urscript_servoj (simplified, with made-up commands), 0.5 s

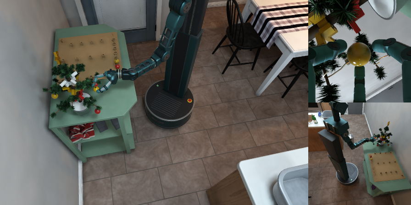R joints 18 14 81 -94 -36 -32, 642 -254 1000, 91 -32 -25, 18 86 -47, 45, tips 0 -31 153, 26 15 153, -27 16 153. Torso joints 720. Base. Camera 1129 412 2048, -47 -25 -85, -50 87 2
servoj([0.3144, 0.2489, 1.4195, -1.6356, -0.6210, -0.5556])
rq_move(177)
set_thumb([0.000, -0.031, 0.153])
set_index([0.026, 0.015, 0.153])
set_middle([-0.027, 0.016, 0.153])
set_torso([0.720])
set_base([0.000, 0.000, 0.0000])

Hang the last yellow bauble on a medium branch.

servoj([0.3129, 0.1496, 1.5882, -1.5387, -0.6214, -0.6750])
set_index([0.027, 0.015, 0.152])
set_middle([-0.027, 0.016, 0.152])
set_base([0.000, 0.000, 0.0001])
